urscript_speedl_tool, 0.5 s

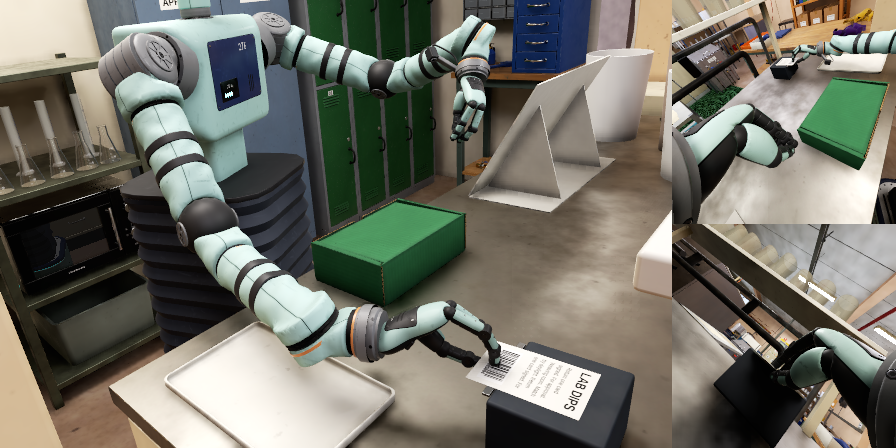R 131 379 474, 78 57 -27, 54 -82 -19, 4, tips 12 32 105, 18 48 105, 3 48 106. L 208 262 992, -41 91 -5, -28 -7 96, 0, tips 11 -37 102, 19 -41 105, 3 -42 105. Base. Camera 456, -4 39 92, 100 9 0

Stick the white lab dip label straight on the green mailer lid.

speedl(in_tool([0.001, 0.000, 0.000, 0.00, 0.00, 0.00]), a=5) # right
rq_move(255) # right
set_thumb([0.002, 0.011, -0.004]) # right
set_index([-0.001, -0.010, -0.003]) # right
set_middle([0.000, -0.008, -0.002]) # right
speedl(in_tool([0.000, 0.000, 0.000, 0.00, 0.00, 0.00]), a=5) # left
rq_move(255) # left
set_thumb([0.000, 0.000, 0.000]) # left
set_index([0.000, 0.000, 0.000]) # left
set_middle([0.000, 0.000, 0.000]) # left
set_base([0.000, 0.000, 0.000])
